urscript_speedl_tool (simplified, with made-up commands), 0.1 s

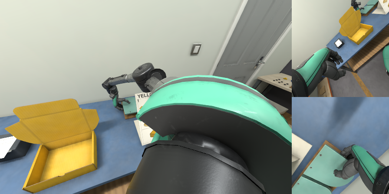R -121 539 592, 77 58 27, -55 81 -20, 45, tips 15 16 125, 21 76 126, 4 75 125, -12 76 121, -28 87 109. L -506 233 -198, 0 100 0, 16 0 -99, 26, tips 15 -26 124, 21 -67 125, 4 -68 125, -13 -68 121, -27 -70 109. Base. Head -64 36. Camera 588, 3 60 80, 100 -5 0

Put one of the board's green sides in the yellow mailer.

right: speedl(in_tool([0.000, 0.000, 0.000, 0.00, 0.00, 0.00]), a=5)
right: rq_move(157)
right: set_thumb([0.000, 0.011, 0.000])
right: set_index([0.000, -0.026, 0.000])
right: set_middle([0.000, -0.015, 0.000])
right: set_ring([0.000, -0.015, 0.000])
right: set_little([0.000, 0.000, 0.000])
left: speedl(in_tool([0.000, 0.000, 0.000, 0.00, 0.00, 0.00]), a=5)
left: rq_move(186)
left: set_thumb([0.000, 0.000, 0.000])
left: set_index([0.000, 0.000, 0.000])
left: set_middle([0.000, 0.000, 0.000])
left: set_ring([0.000, 0.000, 0.000])
left: set_little([0.000, 0.000, 0.000])
set_base([0.000, 0.000, 0.00])
set_head([0.00, 0.00])
